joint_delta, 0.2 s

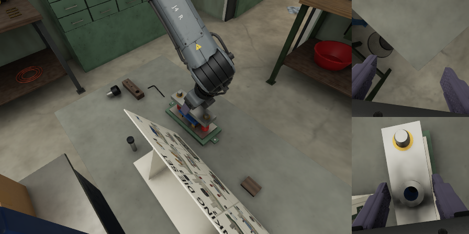R joints 34 57 -90 96 -71 -37 87, 184 -399 98, -29 -29 -91, -70 71 0, 62. L joints 94 11 -115 97 -58 -3 -106, 452 -10 331, 9 -13 -99, -97 20 -11, 94. Torso joints 695. Base. Camera 643 -398 627, -60 -9 -79, -8 100 -5

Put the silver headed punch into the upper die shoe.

R511531509556472496514486 B500500500
